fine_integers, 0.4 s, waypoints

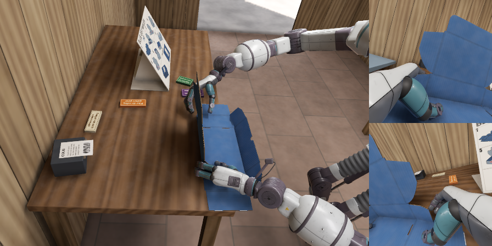R 748 -221 818, -3 76 -65, 100 3 -1, 61, tips 21 17 153, 30 98 155, 6 99 155. L 733 99 801, 39 -76 -52, -91 -24 -33, 57, tips 35 -22 153, 30 -100 155, 6 -98 154. Base. Camera 900 818 1673, -6 -74 -67, -100 2 7
74788,-22106,81818,-16821,-17254,-7649,6138,2125,1709,15319,2968,9848,15495,591,9926,15454,73259,9895,80050,18275,-16848,13071,5671,3456,-2158,15252,2976,-9956,15450,611,-9783,15431,0,0,0

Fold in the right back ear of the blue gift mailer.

69962,-19787,81609,-16769,-17245,-7752,6171,2145,1704,15318,2965,9870,15497,597,9962,15448,73382,9931,79221,18374,-17099,13042,6200,2111,-1629,15301,2982,-9889,15451,610,-9750,15432,1,-3,-3
